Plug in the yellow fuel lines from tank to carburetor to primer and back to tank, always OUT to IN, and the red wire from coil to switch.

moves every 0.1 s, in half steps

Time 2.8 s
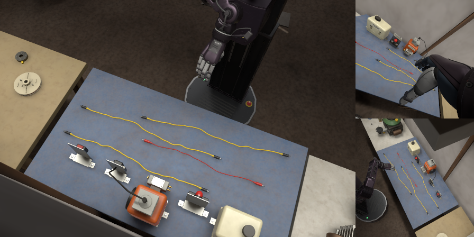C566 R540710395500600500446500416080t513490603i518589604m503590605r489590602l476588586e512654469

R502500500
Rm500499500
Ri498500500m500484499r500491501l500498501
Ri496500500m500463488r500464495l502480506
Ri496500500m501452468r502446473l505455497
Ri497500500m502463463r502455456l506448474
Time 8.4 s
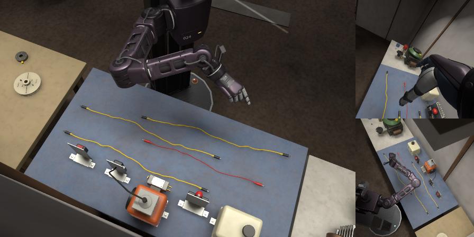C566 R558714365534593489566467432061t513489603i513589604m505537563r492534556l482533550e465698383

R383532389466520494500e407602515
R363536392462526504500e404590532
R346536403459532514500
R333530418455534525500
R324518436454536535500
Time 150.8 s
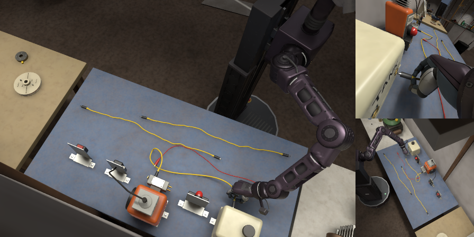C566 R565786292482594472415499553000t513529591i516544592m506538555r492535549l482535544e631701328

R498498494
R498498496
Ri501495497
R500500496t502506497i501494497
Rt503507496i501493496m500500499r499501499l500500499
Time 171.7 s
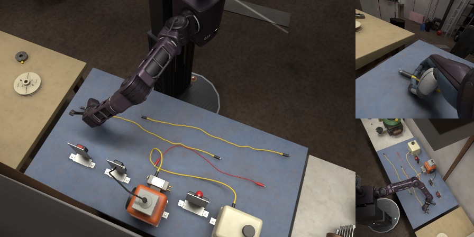C566 R405798397454588509520500598000t515529590i516545592m506537556r492534550l482533545e471716377

R502470502r499501499l500501499
R502448502
R504434502
R504430500
R502432500
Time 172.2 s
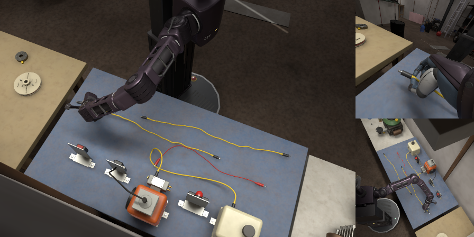C566 R405783397454588509520500598000t515529590i516545592m506537556r491534549l482534545e477709374

R500444500
R502456502t500505498r500501499
R502474502t501506498i501495497m500501499l500500499
Rt500504498i500496498
hold
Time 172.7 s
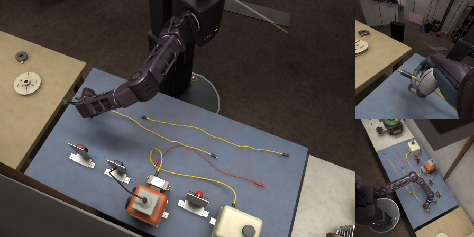C566 R405776397454588509520500598000t514529590i516545592m506538555r491535548l481534544e480704374

Rl501500500
hold
hold
B502500504
B507501516
B515503533
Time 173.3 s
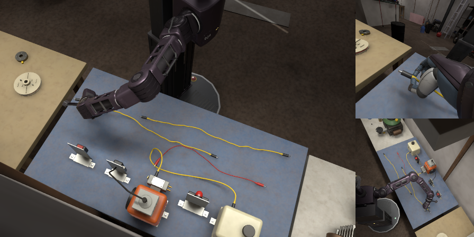C566 R406776396454588509519500598000t514529590i516545592m506538555r491535548l482534544e483704372

B522504548
B527505560
B529506566
B530506567
B527505561
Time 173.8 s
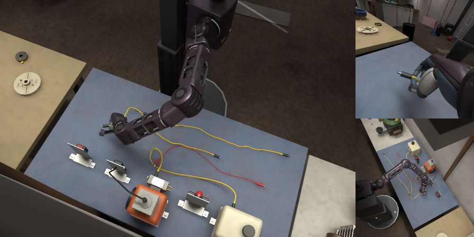C566 R443776364453588498496500600000t514529590i516545592m506538555r491535548l482534544e522704359

B522504551
B517504538
R496500504 B509502520
hold
hold
